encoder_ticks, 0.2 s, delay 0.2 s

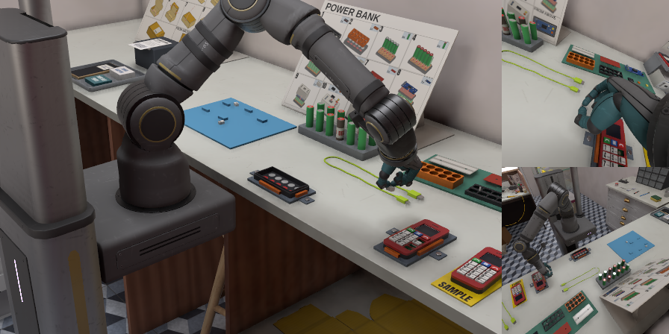R joints 18 39 -49 101 73 68 -79, 390 -282 66, -4 39 -92, 97 -19 -12, 0, tips 15 30 90, 15 47 92, 6 36 58. Torso joints 506. Base. Camera -500 -971 640, 57 70 -44, 78 -63 0
2249,2492,1495,3193,2879,2825,1151,0,15,30,90,15,47,92,6,36,58,506,0,0,2048

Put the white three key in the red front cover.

2481,2677,1538,2887,2875,2994,1143,0,15,32,89,16,45,91,6,36,57,505,0,0,2048
